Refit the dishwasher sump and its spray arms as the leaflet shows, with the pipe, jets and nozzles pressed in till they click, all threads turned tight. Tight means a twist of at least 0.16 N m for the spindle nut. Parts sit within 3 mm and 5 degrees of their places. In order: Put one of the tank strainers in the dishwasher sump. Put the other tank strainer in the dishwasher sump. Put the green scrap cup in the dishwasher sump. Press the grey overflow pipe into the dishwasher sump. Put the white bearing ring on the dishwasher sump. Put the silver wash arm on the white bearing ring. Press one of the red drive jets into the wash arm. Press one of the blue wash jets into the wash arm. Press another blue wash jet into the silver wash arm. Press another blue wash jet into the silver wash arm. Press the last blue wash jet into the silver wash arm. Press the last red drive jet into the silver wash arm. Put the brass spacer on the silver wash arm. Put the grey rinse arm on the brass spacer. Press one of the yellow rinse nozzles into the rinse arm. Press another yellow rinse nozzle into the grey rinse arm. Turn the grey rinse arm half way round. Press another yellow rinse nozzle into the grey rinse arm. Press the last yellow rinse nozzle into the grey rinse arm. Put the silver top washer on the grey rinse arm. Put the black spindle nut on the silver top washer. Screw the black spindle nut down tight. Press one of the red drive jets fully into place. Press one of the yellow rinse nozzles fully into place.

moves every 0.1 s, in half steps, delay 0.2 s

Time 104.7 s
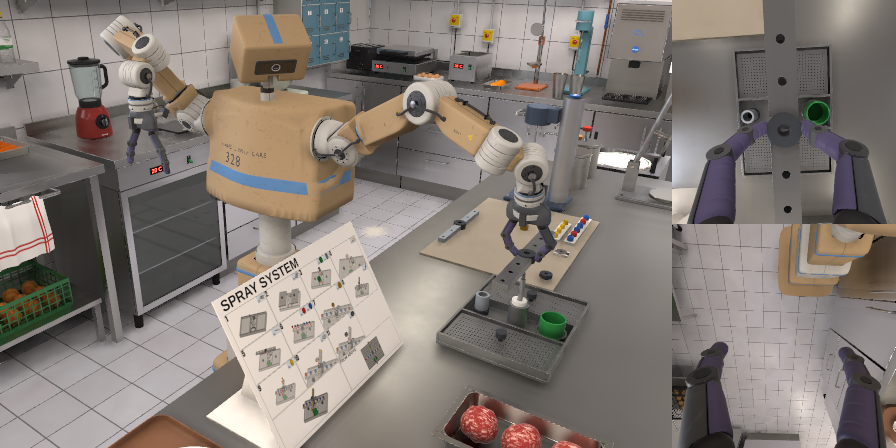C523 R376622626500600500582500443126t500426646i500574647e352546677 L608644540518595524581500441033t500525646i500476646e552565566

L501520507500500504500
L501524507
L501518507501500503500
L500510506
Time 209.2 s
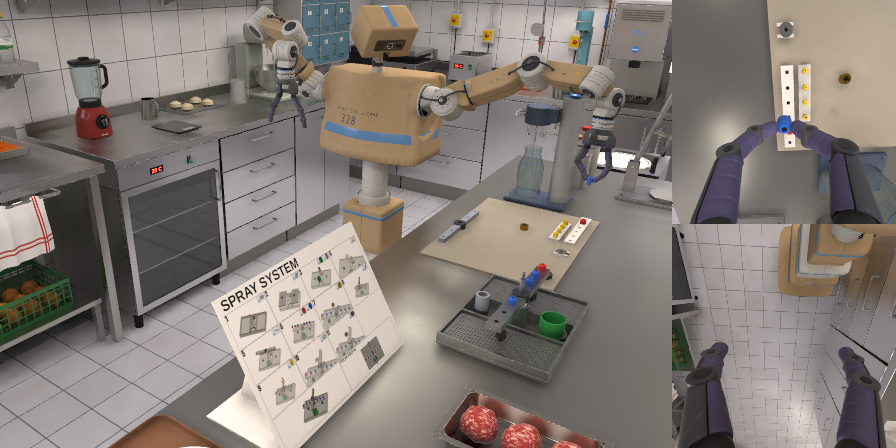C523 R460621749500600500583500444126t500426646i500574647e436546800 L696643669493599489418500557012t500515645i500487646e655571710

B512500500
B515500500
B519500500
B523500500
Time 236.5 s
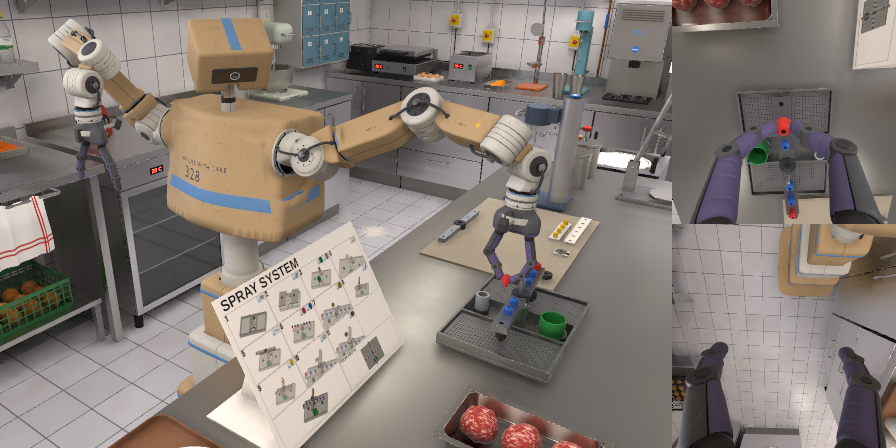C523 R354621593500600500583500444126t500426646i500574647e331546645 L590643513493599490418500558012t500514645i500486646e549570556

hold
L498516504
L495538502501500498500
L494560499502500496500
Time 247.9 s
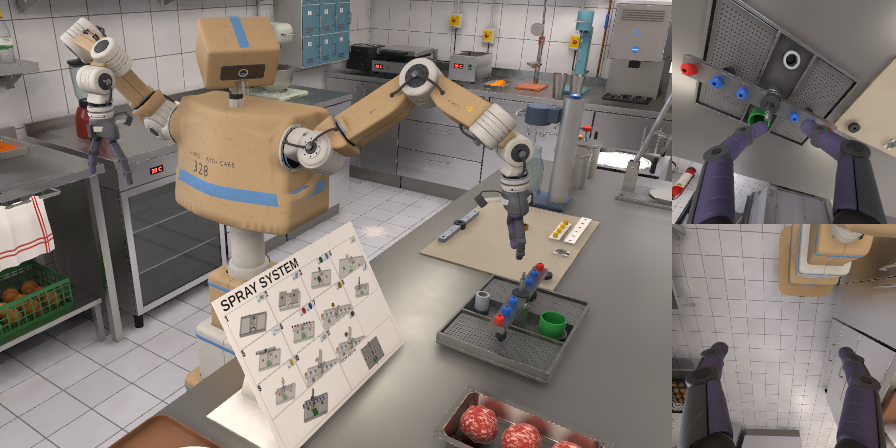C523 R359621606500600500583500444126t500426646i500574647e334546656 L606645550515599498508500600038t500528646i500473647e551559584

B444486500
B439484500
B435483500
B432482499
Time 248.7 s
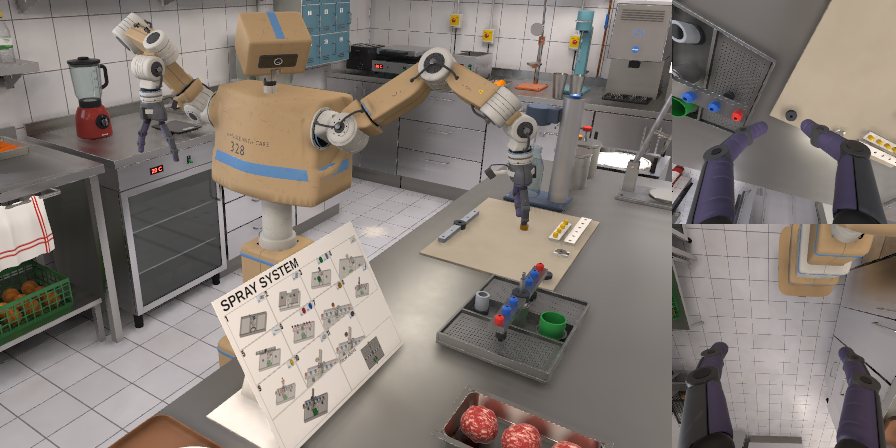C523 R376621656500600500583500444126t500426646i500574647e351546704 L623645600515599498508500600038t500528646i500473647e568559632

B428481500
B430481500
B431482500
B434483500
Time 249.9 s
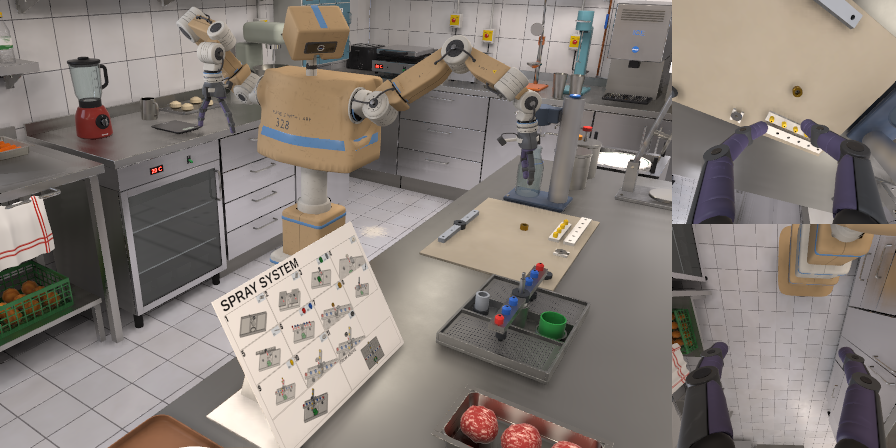C523 R403621731500600500583500444126t500426646i500574647e378546780 L650645674515599498508501600038t500528646i500473647e595559708

B486496500
B493498500
hold
hold
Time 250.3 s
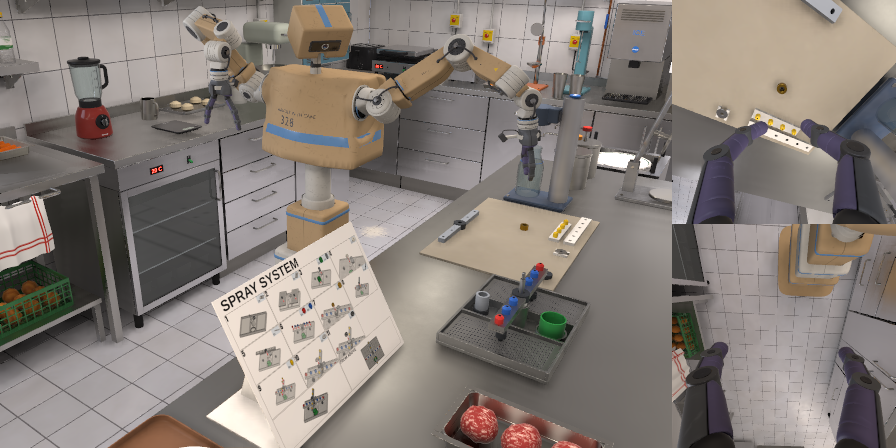C523 R406621739500600500583500444126t500426646i500574647e382546789 L653645683515599498508501600038t500528646i500473647e598559718

L498512499
L500530504
L504552506
L505570504
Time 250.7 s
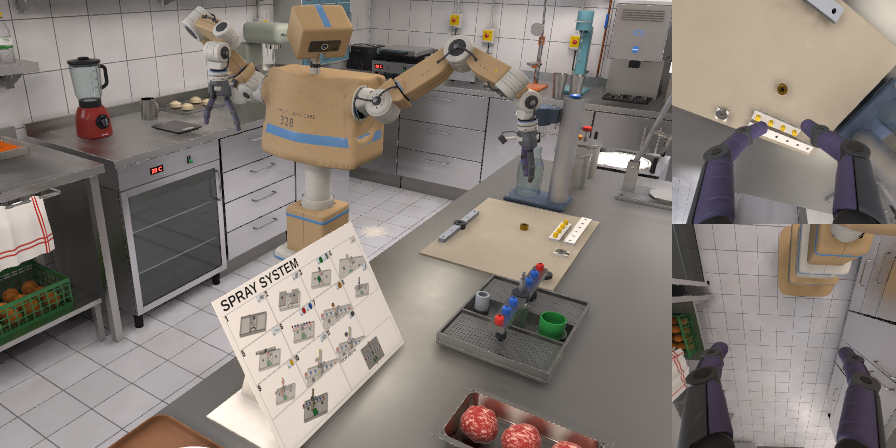C523 R406622738500600500583500444126t500426646i500574647e382546790 L653647682515599499508500600038t500528646i500473647e599559718

L506576502
L506580501
L506578502
L504578502501502498500
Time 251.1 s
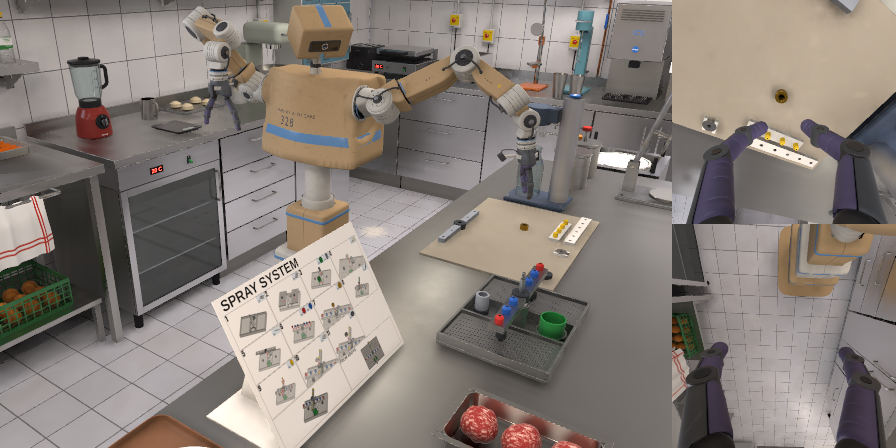C523 R406621738500600500583500444126t500426646i500574647e382546790 L654662682515599499508500600038t500528646i500473647e604567718

L503568503
L503560503
L501544503
L499530502
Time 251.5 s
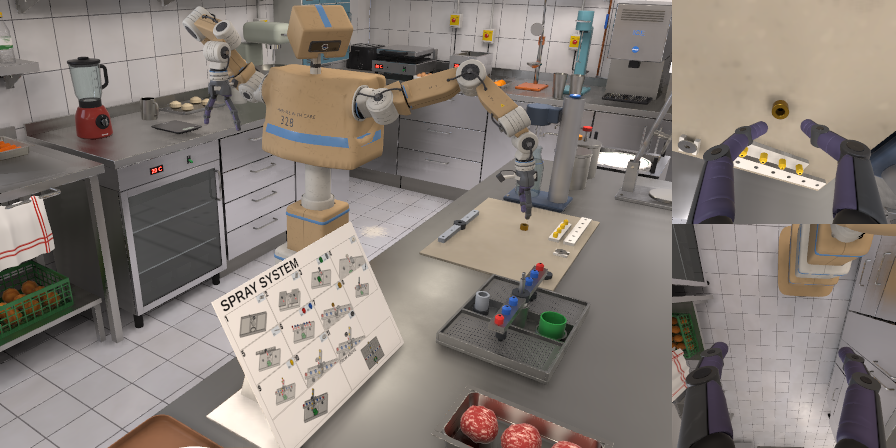C523 R406622738500600500583500444126t500426646i500574647e382546790 L655679682515599499508500600038t500528646i500473647e608577715

L499522502
L499518502
L500508504
hold
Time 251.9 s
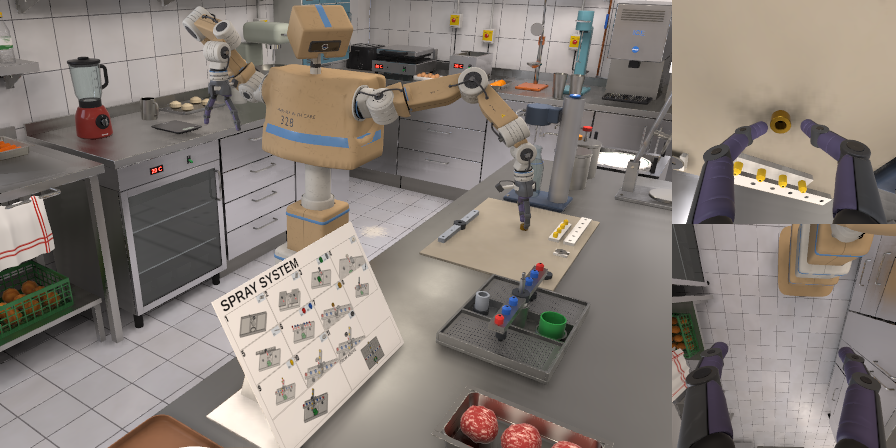C523 R406622738500600500583500444126t500426646i500574647e382546790 L655686682515599499509500600038t500528646i500473647e610583714

hold
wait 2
L496500498499500502500t500495500i500505500
L496500494
L498500495t500495500i500505500
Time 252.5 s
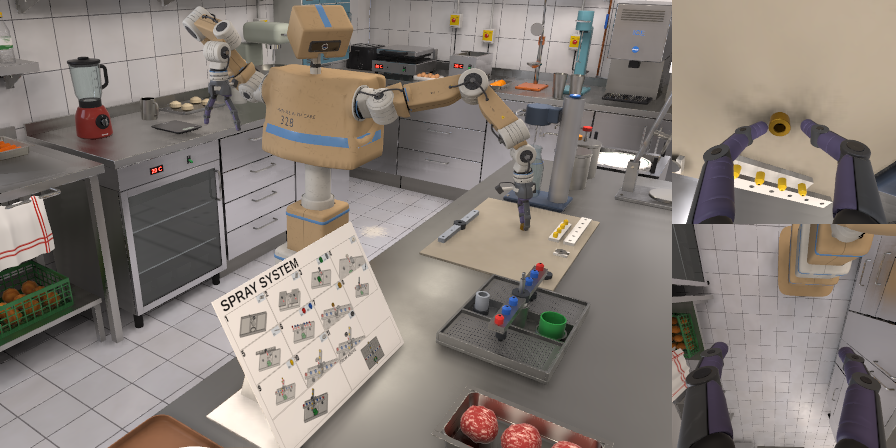C523 R406622738500600500583500444126t500426646i500574647e382546790 L655687682515599499509500600038t500528646i500473647e610584713

L500498500500498500500t500495500i500505500
Lt500495500i500505500
Lt500495500i500505500
Lt500499500i500502500
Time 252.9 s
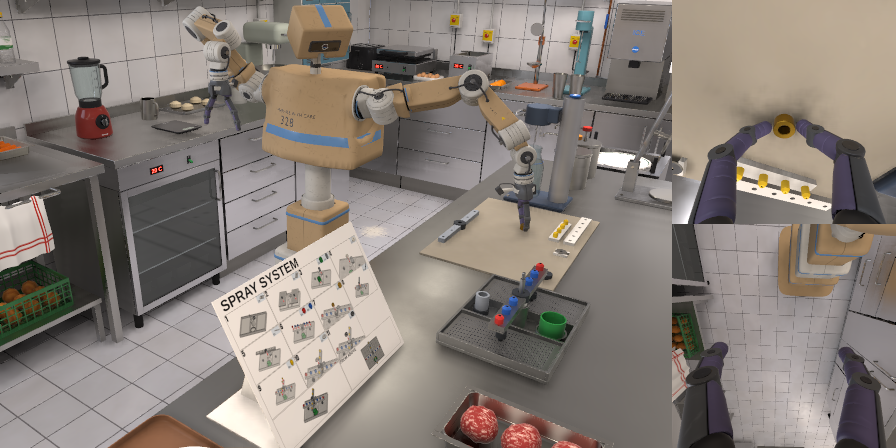C523 R406622738500600500583500444126t500426646i500574647e382546790 L655687681515599499508500600027t500522646i500479647e610584712

Lt500496498i500505498
Lt500493497i500510496
L499494502t500491496i500514495
L496476498500502500500
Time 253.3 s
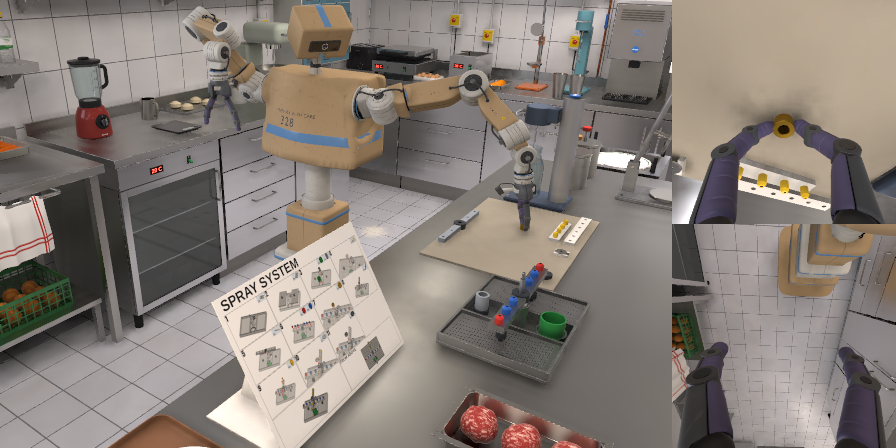C523 R406622738500600500583500444126t500426646i500574647e382546790 L655687681515599499508500600022t500519646i500481647e610584712

L491454492500506500500
L472440464500518500500
L452438434501532503500
L440438411501542503500
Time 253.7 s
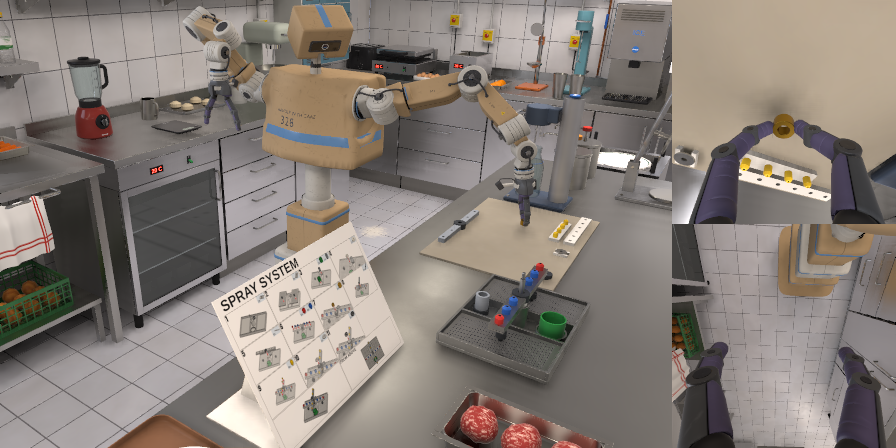C523 R406621739500600500583500444126t500426646i500574647e382546790 L654681679515599499511500599020t500518645i500482646e609581713

L434440400501546503500
L432442399501546503500
L430442398499548502500
L432440399497548501500
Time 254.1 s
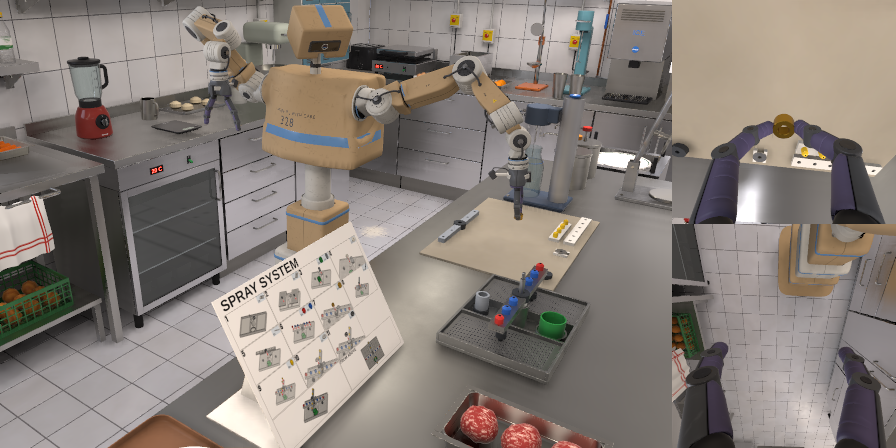C523 R406622738500600500583500444126t500426646i500574647e382546790 L641669659513599496541499591020t500518645i500482646e604573706

L432440399497546501500
L432440399497546501500e447480432
L431442401497546501500
L435444407497544501500
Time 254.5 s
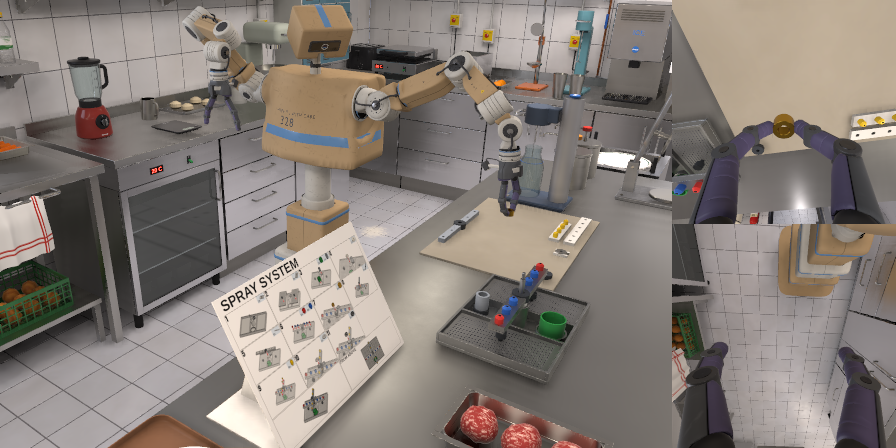C523 R406622738500600500583500444126t500426646i500574647e382546790 L626657637510599491569500572020t500518645i500482646e597569694

L444448417498540499500
L458462441498530499500
L471474461496520500500
L486484483
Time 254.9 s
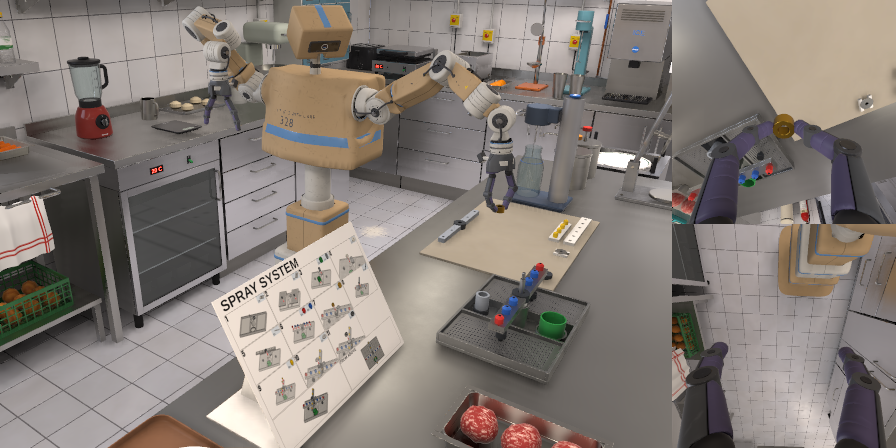C523 R406622738500600500583500444126t500426646i500574647e382546790 L613646618507599489588499548020t500518645i500482646e583566680

hold
hold
L501496503500500500500
hold
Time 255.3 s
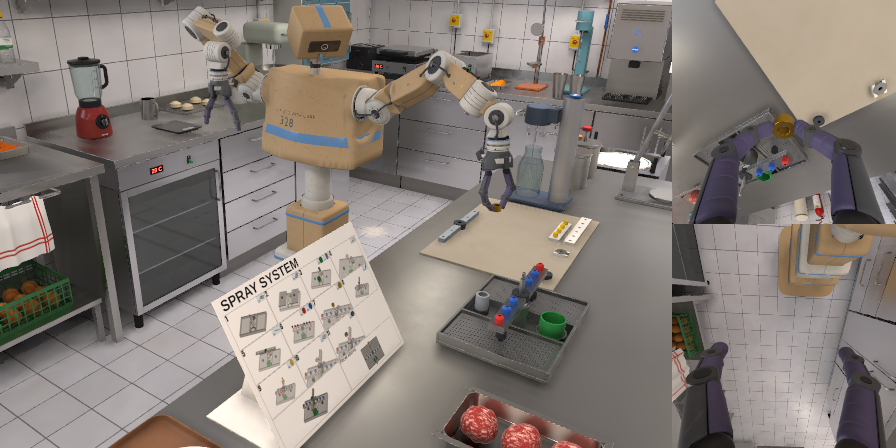C523 R406621739500600500583500444126t500426646i500574647e382546790 L610644614506599487591500542020t500518645i500482646e580566677

hold
hold
hold
L499496506
L501496507
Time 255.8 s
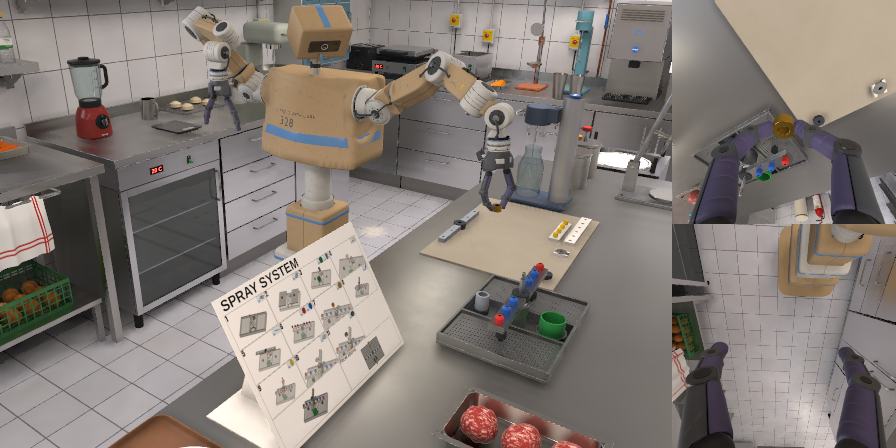C523 R406622738500600500583500444126t500426646i500574647e382546790 L610644614506599487591500542020t500518645i500482646e580566677

hold
hold
hold
B501501500
B506504500
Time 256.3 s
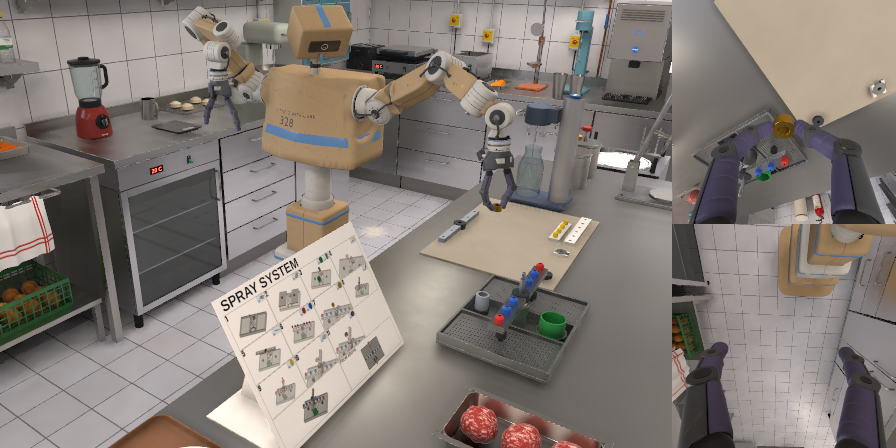C523 R406621738500600500583500444126t500426646i500574647e382546790 L611644614506599487591500542020t500518645i500482646e580566677

B514509500
B521514500
B528519499
B534522499
